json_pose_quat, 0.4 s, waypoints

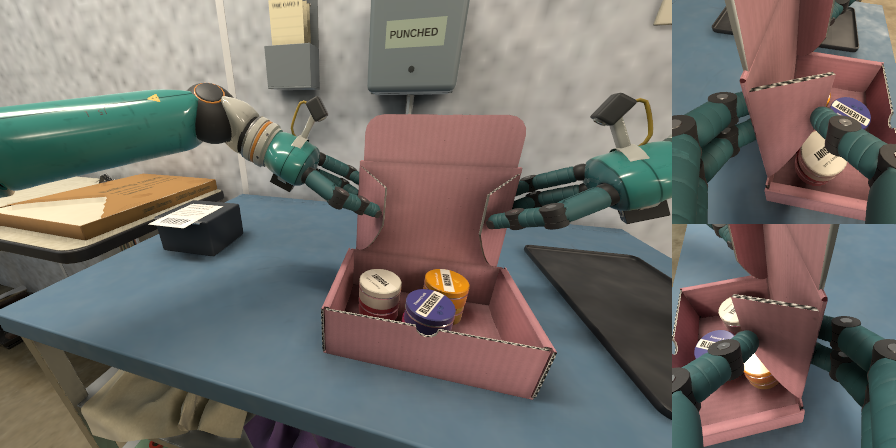R 542 -87 149, 14 87 -47, 99 -17 -1, 30, tips 0 -26 146, 12 21 146, -12 22 146. L 539 76 149, 15 -87 -47, -99 -17 0, 31, tips 0 27 146, 12 -20 147, -12 -21 147. Base. Head 16 23. Camera 196 25 265, 88 25 -40, 27 -96 0
{"right": {"position": [0.542, -0.087, 0.149], "rotation": [0.335, -0.657, -0.551, -0.390], "gripper": 0.030, "thumb": [0.000, -0.026, 0.146], "index": [0.012, 0.021, 0.146], "middle": [-0.012, 0.022, 0.146]}, "left": {"position": [0.539, 0.076, 0.149], "rotation": [0.333, 0.657, -0.551, 0.393], "gripper": 0.031, "thumb": [0.000, 0.027, 0.146], "index": [0.012, -0.020, 0.147], "middle": [-0.012, -0.021, 0.147]}, "base": [0.000, 0.000, 0.000], "head": [0.278, 0.409]}

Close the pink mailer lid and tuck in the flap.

{"right": {"position": [0.546, -0.087, 0.149], "gripper": 0.011, "thumb": [0.000, -0.010, 0.140], "index": [0.012, 0.009, 0.143], "middle": [-0.012, 0.009, 0.142]}, "left": {"position": [0.543, 0.076, 0.149], "gripper": 0.000, "thumb": [0.000, -0.008, 0.129], "index": [0.012, 0.005, 0.136], "middle": [-0.012, 0.004, 0.136]}}
